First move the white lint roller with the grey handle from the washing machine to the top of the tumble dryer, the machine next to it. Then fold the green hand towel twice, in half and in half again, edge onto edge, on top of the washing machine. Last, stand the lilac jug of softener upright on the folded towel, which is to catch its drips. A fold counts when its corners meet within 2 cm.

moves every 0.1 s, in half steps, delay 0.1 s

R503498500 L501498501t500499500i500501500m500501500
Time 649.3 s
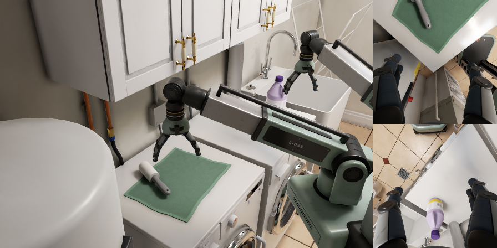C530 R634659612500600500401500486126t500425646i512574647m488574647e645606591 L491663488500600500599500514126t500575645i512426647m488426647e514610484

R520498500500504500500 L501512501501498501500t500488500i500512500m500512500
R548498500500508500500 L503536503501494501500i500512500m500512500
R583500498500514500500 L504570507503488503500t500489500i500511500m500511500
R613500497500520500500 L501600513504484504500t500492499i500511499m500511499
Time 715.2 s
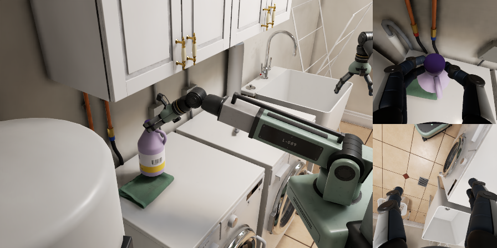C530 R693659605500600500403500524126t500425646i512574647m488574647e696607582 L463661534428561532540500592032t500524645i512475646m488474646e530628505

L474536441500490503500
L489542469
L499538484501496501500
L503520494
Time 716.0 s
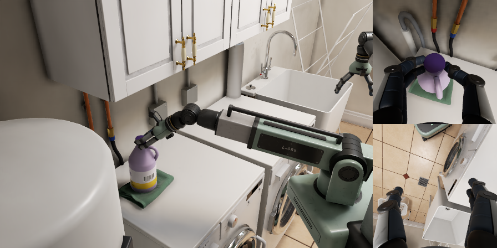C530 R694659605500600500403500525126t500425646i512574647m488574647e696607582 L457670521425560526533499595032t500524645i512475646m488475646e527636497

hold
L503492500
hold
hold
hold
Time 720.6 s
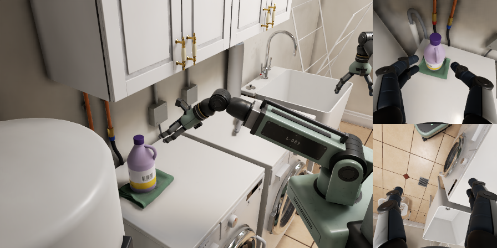C530 R693659605500600500403500525126t500425646i512574647m488574647e696607582 L483656512428565524533501595063t500541645i512460647m488460646e550624490

done
